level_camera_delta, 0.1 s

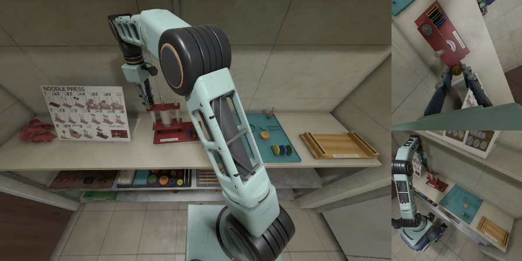R -221 378 502, 0 100 0, -24 0 -97, 29. Base. Camera 616, 0 76 65, 100 0 0

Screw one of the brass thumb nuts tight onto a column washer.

R502500500500521500515 B500500500
